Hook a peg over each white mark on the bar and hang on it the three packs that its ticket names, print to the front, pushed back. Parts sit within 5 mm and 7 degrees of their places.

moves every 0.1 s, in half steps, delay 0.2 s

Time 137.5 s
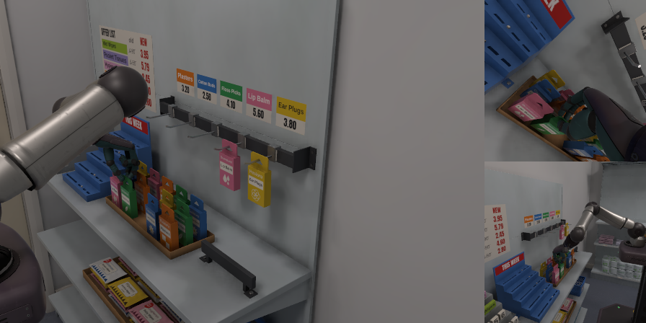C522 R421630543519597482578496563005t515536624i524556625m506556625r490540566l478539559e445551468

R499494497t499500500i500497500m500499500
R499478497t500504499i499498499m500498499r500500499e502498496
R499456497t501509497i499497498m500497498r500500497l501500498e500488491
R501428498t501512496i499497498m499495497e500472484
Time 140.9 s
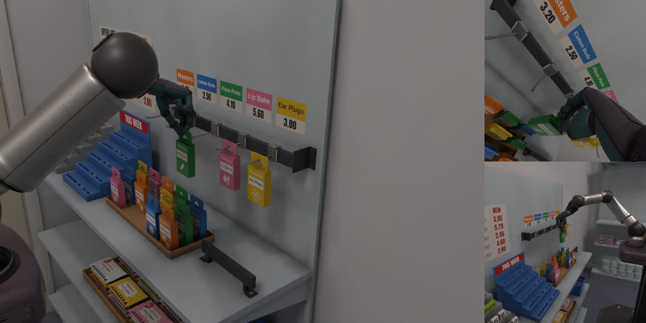C522 R467586518527594481575492565000t515539624i524552625m506552625r490543556l478541551e459530422

R527506522
R531504522e510518519
R532504525e511520522
R530502521t501508497i499496498m500496498e510518519
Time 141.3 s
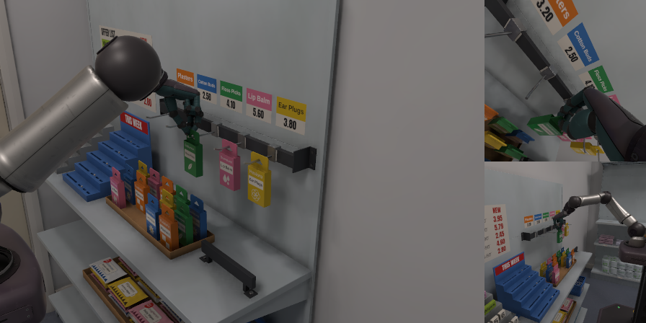C522 R472587522527594481575492565000t515539624i524552625m506552625r490543556l478541551e459532425

R520502513t500503499i500499499m500499499
R509500505t500499500i500501500m500501500
Rt500497500i500503500m500503500
Rt500497500i500503500m500503500
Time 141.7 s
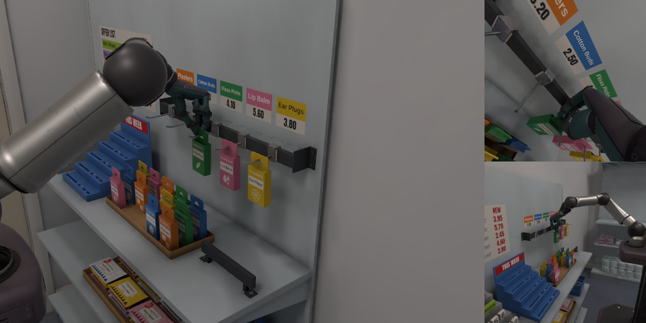C522 R476588526527594481575492565000t515538624i524552625m506552625r490543556l478541551e461534428

hold
Rt500500501i500504500m500503500r500499502l500499501
Rm500503500r500499504l500499503
Rr500497505l501498506
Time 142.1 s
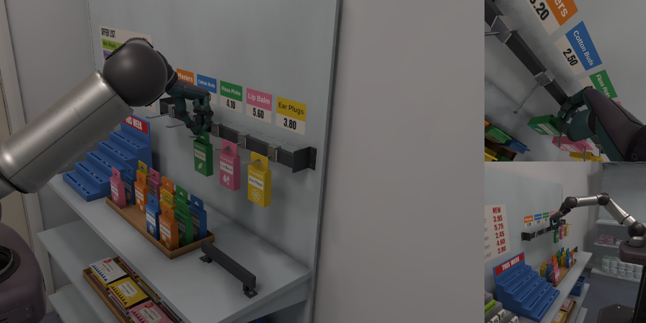C522 R476588526527594481575492565005t515535624i524556625m506556625r490543556l478541551e461535428

Rr500499506
hold
Rr500500503l500500502
Rr500500502
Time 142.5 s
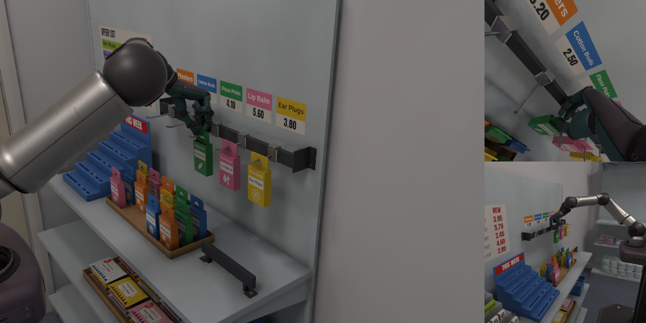C522 R476588526527594481575492565007t515536625i524558625m506558625r490540562l479539556e461535428

R499488497t500497499i500502500m500504500l500500502
R496468495r500500502
R478458490t500497500i500503501m501505501
R452464480i500502500m500502500e484478491
R421482470501500503500i500501500e483478489
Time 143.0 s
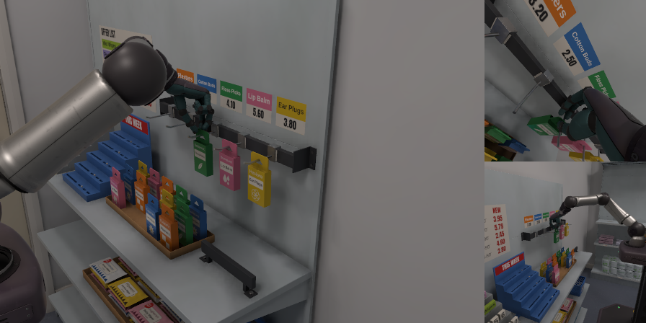C522 R476586526527594481575492566011t515534624i524560625m506560625r490541565l479539559e460534428

R395494463m500499500e481476489
R387516465500500504500e482480499
R392544477500500504500e488492518
R412576495500500504500e497512539
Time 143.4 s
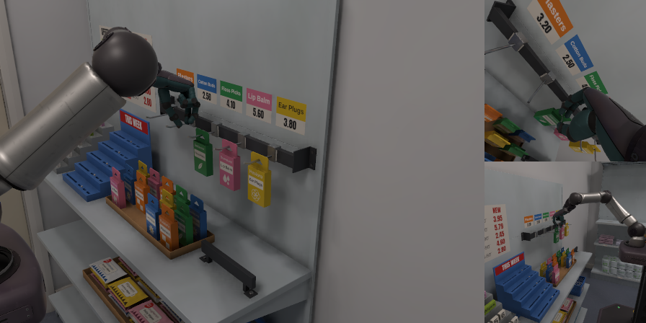C522 R465582522526595481575492566014t515533625i524561625m506562625r490541566l479539559e457530426

R430600512502500505500e505530557
R442614523e508542568
R446618527502500505500e507550575
R458614534502500505500e504556575
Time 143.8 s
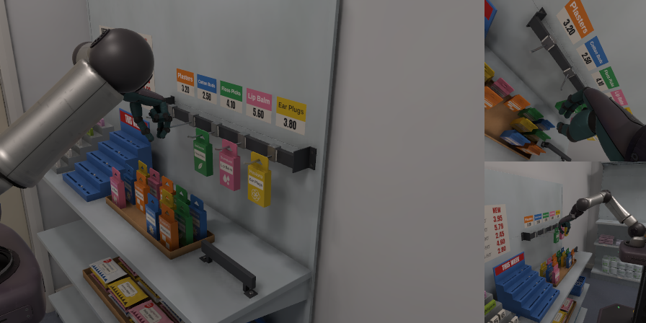C522 R448593520524595482575494566014t515533625i524561625m506562625r490541566l479539559e456530431

R477604547502500505500e503560573
R506586560e504560564
R536562575503500504500e501556556
R550540575e502548542
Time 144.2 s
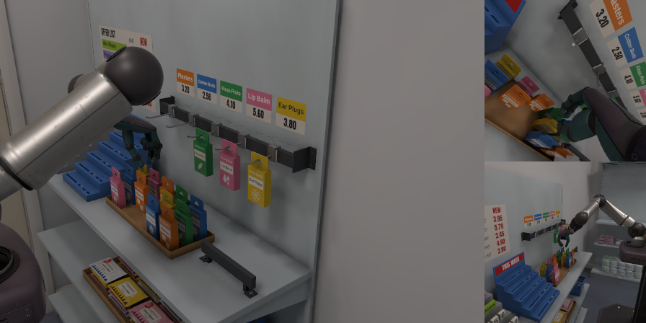C522 R441613527521596482576495565014t515533625i524561625m507561625r490541566l479539559e457539444

R549522564e501538530
R535512540502500501500
R519504520
hold
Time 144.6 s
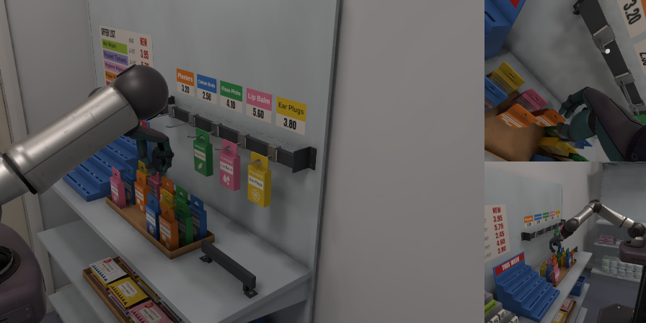C522 R447622539519597483576497565014t515533625i524561625m507561625r490541566l479539559e457548452

hold
hold
hold
R499512497
R499526497
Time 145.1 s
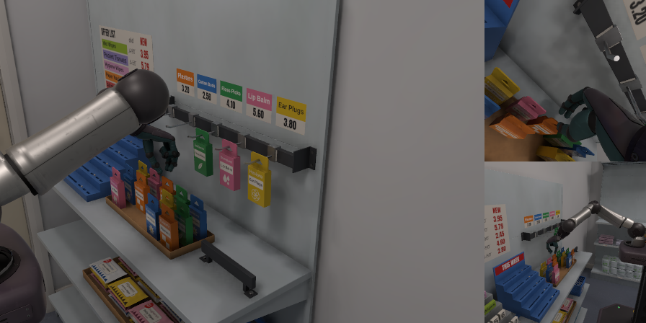C522 R450623542519597483576496565014t515533625i524561625m507561625r490541566l479539559e457549453

R499536497
R499534497
R499522497500498500500
hold
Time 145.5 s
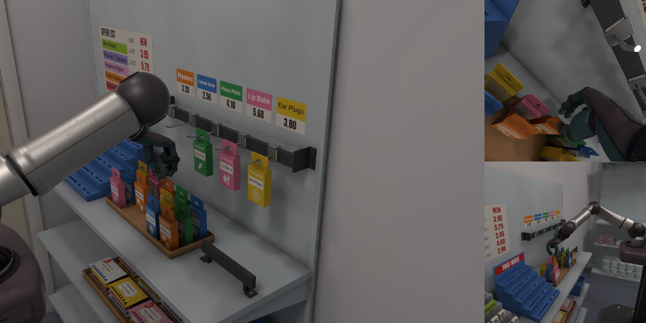C522 R450627542519597483576496565014t515533625i524561625m507561625r490541566l479539559e457551454

hold
R502498496t500506500i500495500m500495500
hold
Rt500506500i500495500m500494500
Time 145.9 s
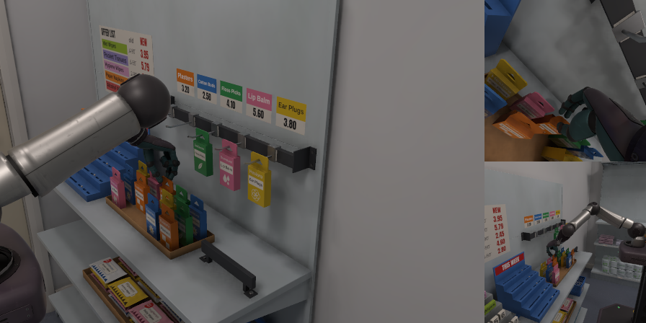C522 R449630542519597483575496566014t515533625i524561625m507561625r490541566l479539559e458552455

Rt500506500i500495500m500494500
R497496496t500505500i500495500m500494500
R488484489t500502500i500495500
R474468477t500506498i499498499m499498498e499484490
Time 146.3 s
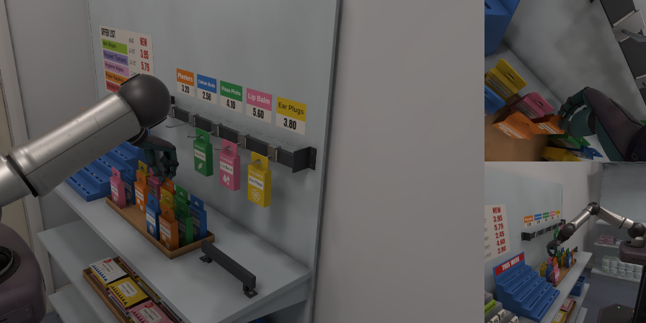C522 R450629542519597483575496566001t515539625i524555626m507554626r490541566l479539559e458552455

R458454461500502500500t501511496i499497498m499497497r500500498l500500498e495470484
R443444450t502515494i499497497m499495496r500500497l501500497e493462480
R425440441i499495498e486454481
R418432441t501512496i498494498m500493497r500500497l501501497e479452484
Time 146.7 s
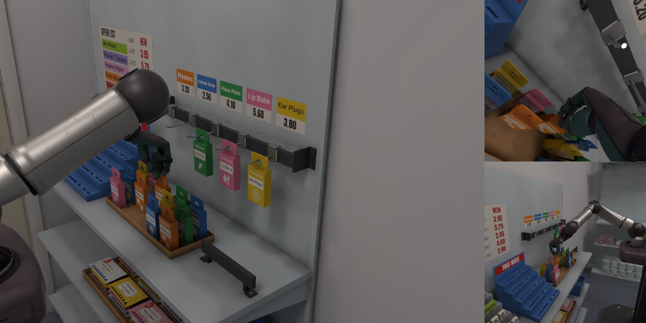C522 R445624538519597483576496565000t515541625i524554626m506554626r490541565l478539558e457549453

R424422467498502499500r500500497e471456498
R439408503l500500498e463464514
R453400540r500500497l500500498e454472530
R464394562499502502500e449480538
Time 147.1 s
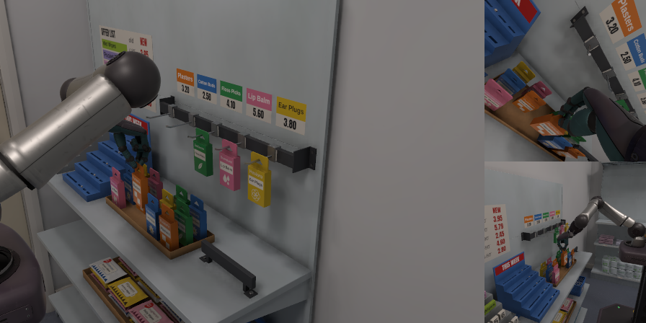C522 R432612531520597483576496565000t515541625i523554625m507554625r490540561l479540555e454541450

R471394573r500501497l500501498e445486545
R479400575e446492548
R494420572e452500546
R511444568r499501498l500501499e462508543
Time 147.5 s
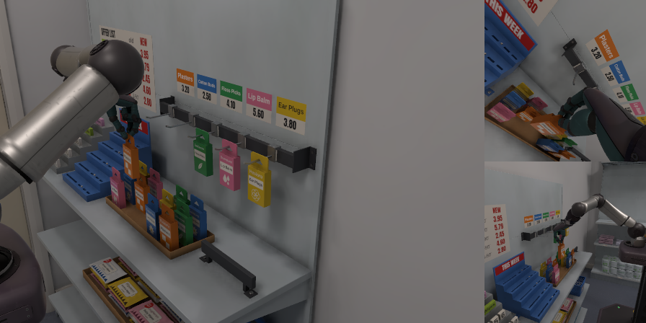C522 R426595542519597482577497564000t515541625i523554625m507554625r490541558l479540553e446537456

R525468559e474514536
R529484548e482516529
R521494528
hold
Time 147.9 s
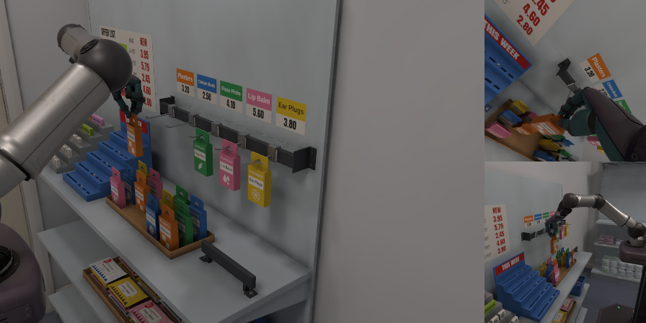C522 R428585554519597482577497564000t515541625i523554625m507554625r490542556l478541551e439538463

R503496499501502498500
hold
R499498497
hold
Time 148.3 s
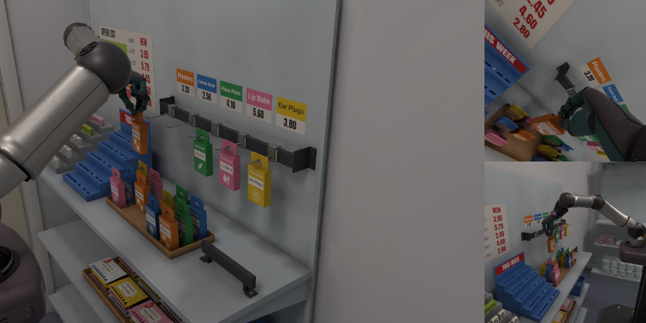C522 R430585556519596482577497564000t515541625i523554625m507554625r490542556l478541551e438539465

hold
R504498500503494499500
R507498504503490499500
R514498508504488497500
R517500511503490499500
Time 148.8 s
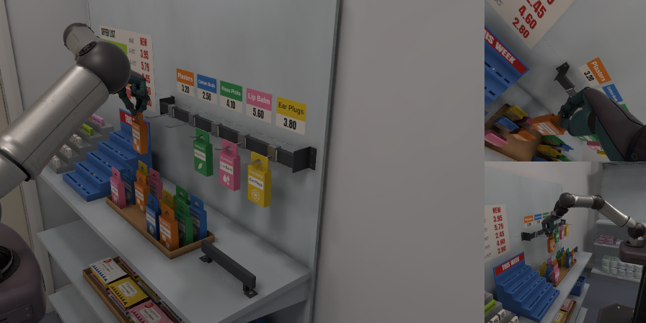C522 R430585557519596482577496564000t515541625i523554625m507554625r490542556l478541551e438539465

R520502513
R522504514
R524506515501498498500
R524506518
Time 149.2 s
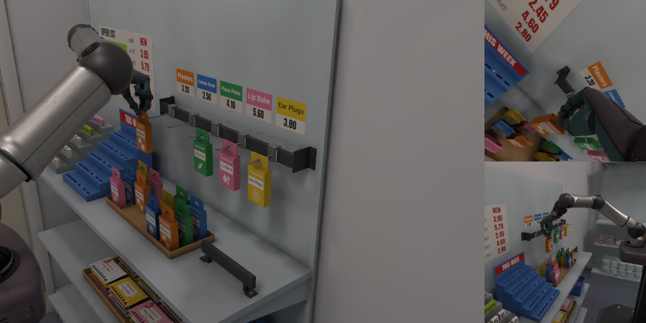C522 R432585559521597485573495568000t515541625i523554625m507554625r490542556l478541551e439539464

R528504520e500520516
R530504524
R530502524
R528502520t500509497i500496499m499496498r500501500
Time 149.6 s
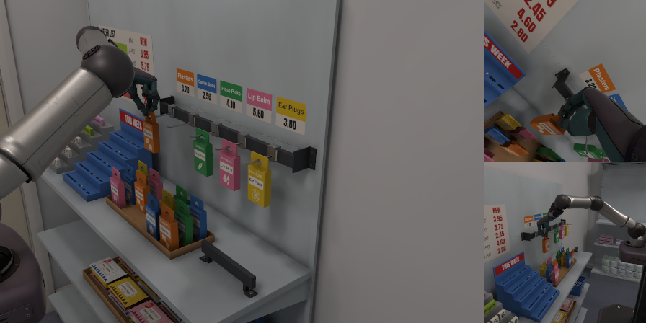C522 R437587562522596485572495569000t515541625i523554625m507554625r490542556l478541551e439541466

R519500511t500503499i500499499m500498499
Rt500499500i500501500m500501500r500499500
R503498499t500497500i500503500m500503500r500499500
Rt500496500i500505500m500505500
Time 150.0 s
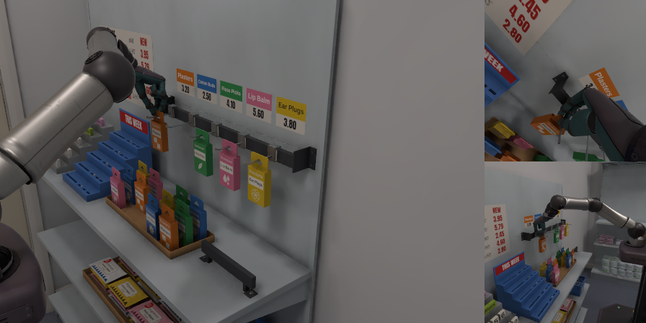C522 R442588566522596485572495569000t515541625i524555626m506554626r490542556l478541551e439544468

hold
Rt500497500i500501500m500502500r500499502l500499501
Rr500499504
Rl500499501
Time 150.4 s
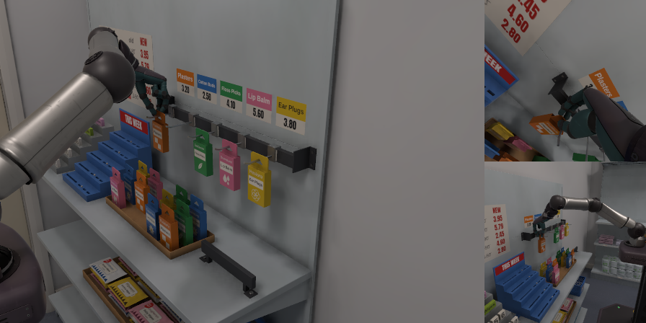C522 R442588567522596485572494569007t515537625i524559625m507558626r490541556l478541551e439544468

Rr500500503l500500502
hold
hold
Rr500500501l501500502
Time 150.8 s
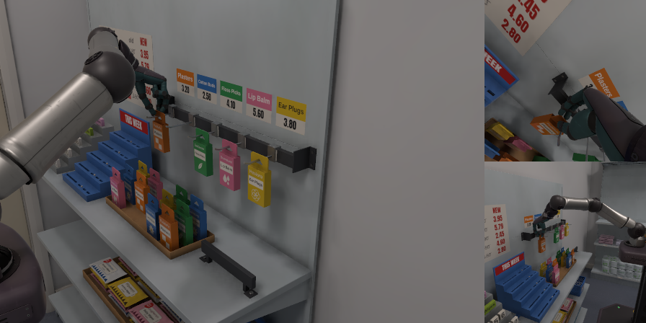C522 R442588567522596485572494569008t515535625i524558626m507558625r490540561l478540553e439544468

R498488495t500497500i500502500m500503500r500500502l501498503
R497470494l501499504
R486460483i500503500r500500502l501499503
R467466468500502500500r500500502l500500502e498480487
R446480445i500501500r500500502l500500502e505476478
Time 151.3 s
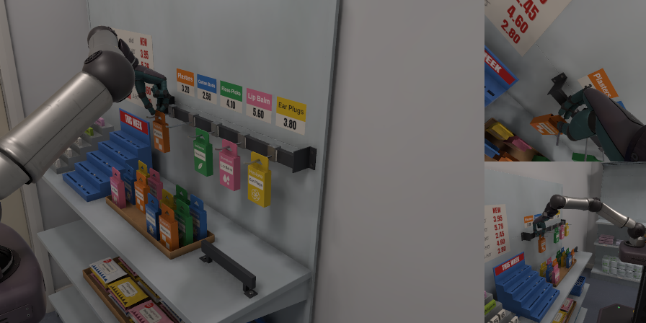C522 R442586566522596485572494569012t515533625i524560625m507560625r490540563l479539557e438543468

R428494428499504502500r500500502e509472471
R423514421499504502500e512474470
R431544426499506502500e512486479
R450574441e516506491
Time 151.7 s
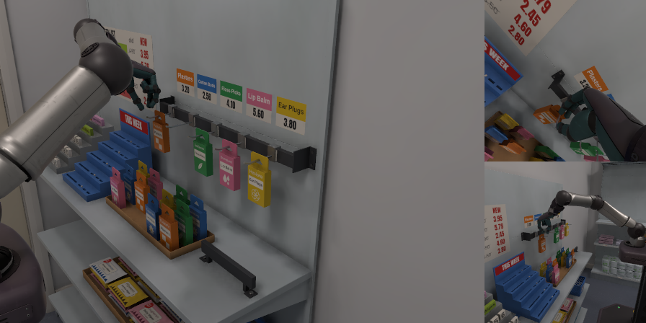C522 R434582559521597485573494568014t515533625i524561625m507561626r490540565l478539559e439539464

R470600456499506502500e519522503
R485614469499506502500e521536512
R496622477e520544518
R509618491499504502500e518548521
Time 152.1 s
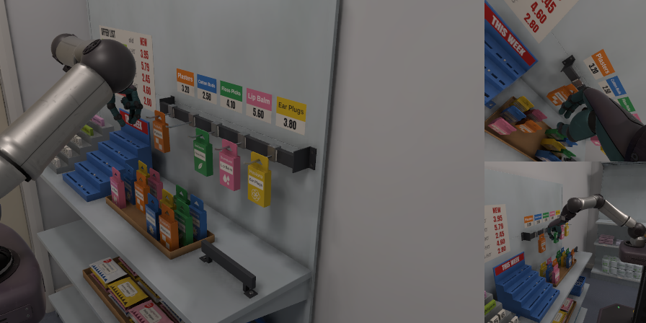C522 R424593549521597484575495566014t515533625i524561625m507561625r490540566l478539560e442538461

R526608507499504502500e515552522
R534588517e513550521
R532566517
R523540513500502500500
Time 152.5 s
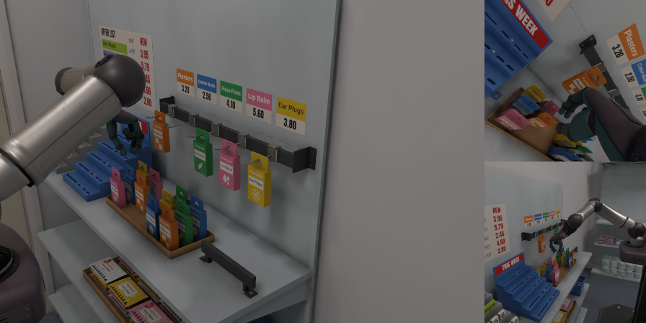C522 R425613547519597483577496564014t515533625i524561625m507561625r490540566l478539560e445546464

hold
hold
hold
hold
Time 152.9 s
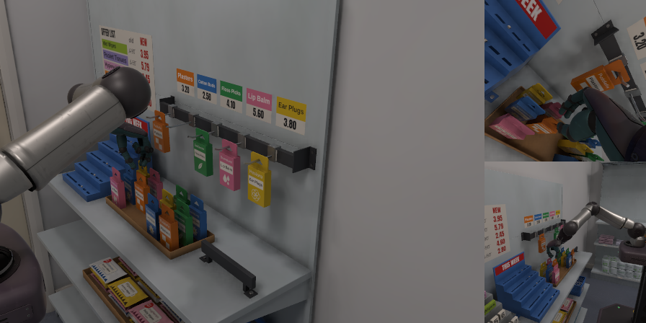C522 R430623550519597482578497563014t515533625i524561625m507561625r490540566l479539560e446551466

hold
R501512498500498500500
R501528498
R501538498500498500500
R499536497
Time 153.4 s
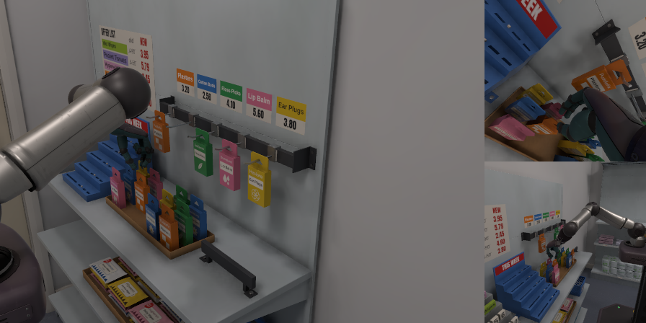C522 R430624550519597482578497563014t515533625i524561625m507561625r490540566l478539560e446551467

R499522497
R499510497
hold
Rt500506500i500495500m500494500
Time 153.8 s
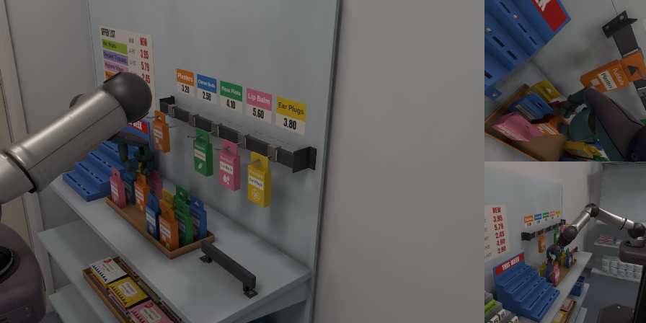C522 R430629550519597482577497564014t515533625i524561625m507561625r490540566l479539560e446554468

hold
Rt500506500i500494500m500494500
Rt500506500i500494500m500494500
R501494498t500505500i500494500m500495500
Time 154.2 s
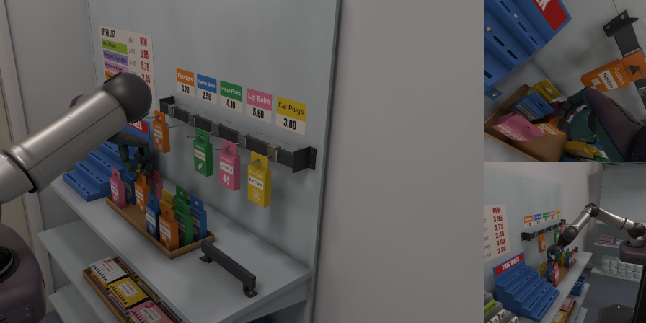C522 R430630550519597482577497564005t515537625i524557626m507556626r490540566l478539560e446554468

R499476497t500503499i500499499m500498499e502496496
R498456495t501508497i499498498m499498498r500500499l500500499e500484491
R490428490t501513495i499497498m499496497r500500497l501500497e497470485
R482410483i499495498m499495497e493458480
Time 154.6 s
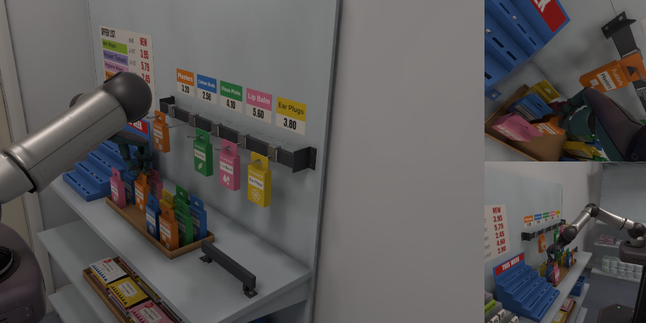C522 R430628550519597482577497564000t515539625i524554626m507554626r490540566l478539560e446554468

R473392478i499494498m500493497r500500497e487448477
R470380479r500500497l501500497e483444477
R478374495i498494498e476450485
R491374513m499494497r500500497e471460495
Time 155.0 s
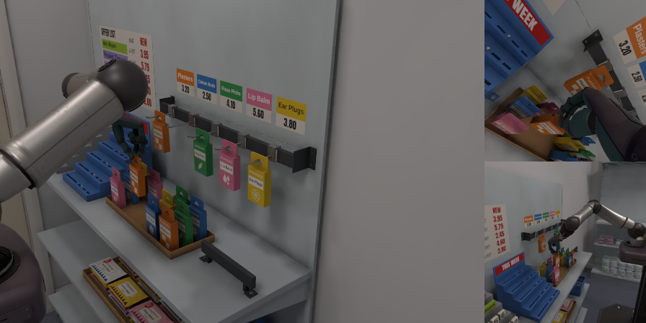C522 R427612548519597483577496564000t515541624i524554625m507554626r490540562l479539557e445547464

R506388531r500501497l500500498e469474506
R515404538
R523434538
R526460532r500501498l500501498
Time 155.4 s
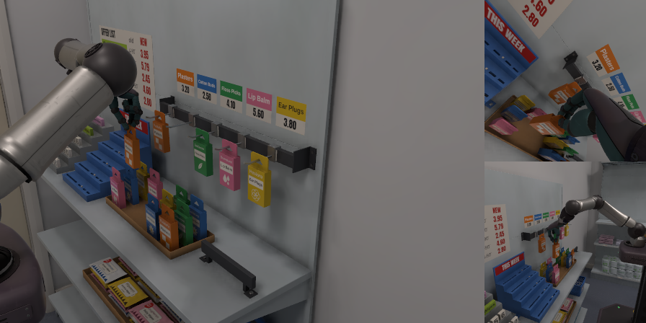C522 R426592551519597482577497563000t515541624i523554625m507554626r490541559l479539554e441539463

R519482520
hold
Rr499501499l500501499
hold
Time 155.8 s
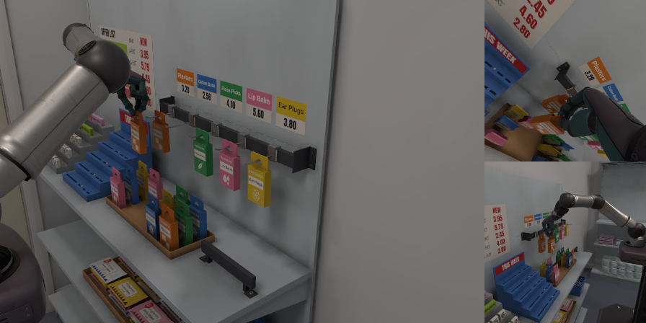C522 R429585556519597482577497563000t515541624i523554625m507554626r490542557l479540552e437538465

hold
R505500503499496497500
R511500509498492495500
R516500513499492493500
R519500515
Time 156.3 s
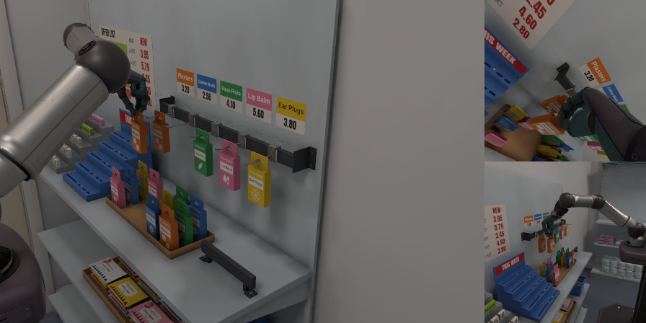C522 R430585557519596482577496564000t515541624i523554625m507554626r490542556l478541551e437538465

R522504514499498497500
R524506515e501518514
R522510514e502520513
R518510512t501509497i499496499m499495498
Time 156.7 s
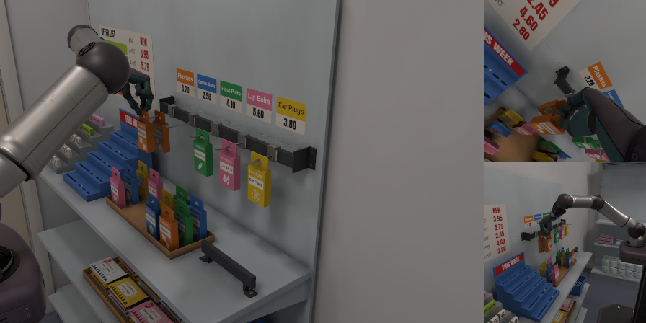C522 R433586560523596482574495567000t515541624i523554625m507554626r490542556l478541551e437539466

R512508507t500503499i500499499m500498499
Rt500499500i500501500m500501500
Rt500497500i500503500m500503500
R499498497t500496500i500504500m500505500
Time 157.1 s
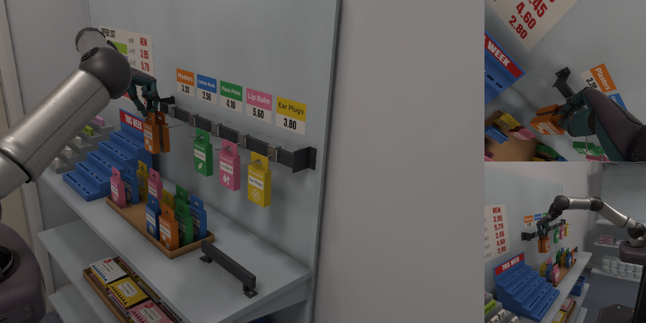C522 R436588562523596482574495567000t515540624i523554626m506554626r490542556l478541551e437542468

hold
Ri500501500m500502500
hold
hold
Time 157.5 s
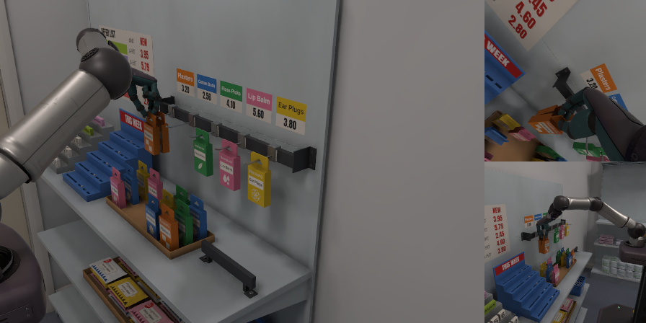C522 R437588562523596482574495567006t515537625i523558625m506558626r490542556l478541551e437542468

hold
hold
hold
hold
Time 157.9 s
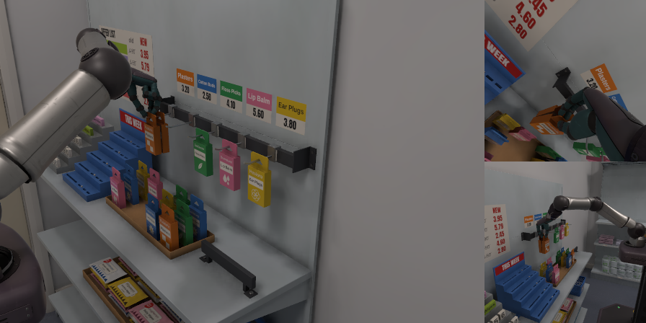C522 R436588562523596482574495567007t515536625i523558625m506559626r490542556l478541551e437542468

R498478495t500498500i500502500m500502500
R490462492t500496500i500503500m500503500r500499502l500500503
R468460483r500498506l500499503
R445476472500502500500r500500505l501498506e488484498
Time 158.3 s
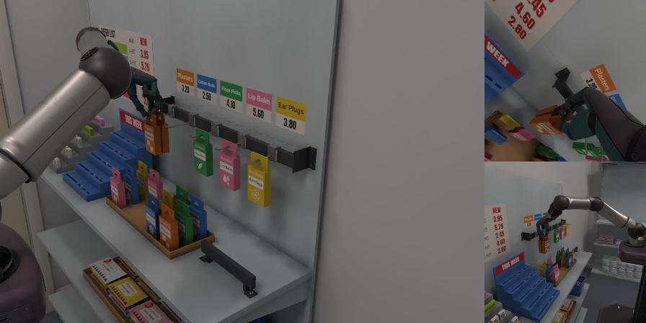C522 R436586562523596482574495567009t515535625i523559625m506559626r490542556l478541551e437542468

R425508466502504501500r500499503e489494503
R418540466501506503500r500500502l501499504e490506510
R427576476501506503500r500500502e491520520
R441600486501506503500r500500502l500500502e495536529
